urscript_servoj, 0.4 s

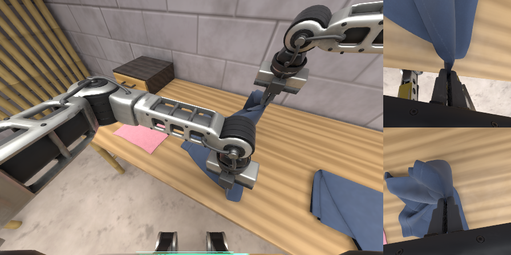R joints 120 49 -117 107 -87 79 -97, 475 -250 1046, 23 -12 -97, -48 -88 0, 4. L joints 81 -1 -96 109 -100 80 -98, 248 -107 917, -6 -13 -99, -47 -87 14, 4. Torso joints 435. Base. Head 0 48. Camera 119 0 1306, 67 0 -74, 0 -100 0
servoj([2.0969, 0.8558, -2.0487, 1.8595, -1.5260, 1.3792, -1.7007]) # right
rq_move(247) # right
servoj([1.4102, -0.0229, -1.6727, 1.8942, -1.7418, 1.3889, -1.7069]) # left
rq_move(246) # left
set_torso([0.435])
set_base([0.000, 0.000, 0.0000])
set_head([0.0011, 0.8390])

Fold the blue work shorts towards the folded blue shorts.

servoj([2.0903, 0.7657, -2.0483, 1.8069, -1.4958, 1.3522, -1.7210]) # right
rq_move(253) # right
servoj([1.4151, 0.0285, -1.6687, 1.9378, -1.7459, 1.3900, -1.6660]) # left
rq_move(255) # left
set_torso([0.434])
set_base([0.000, 0.000, -0.0544])
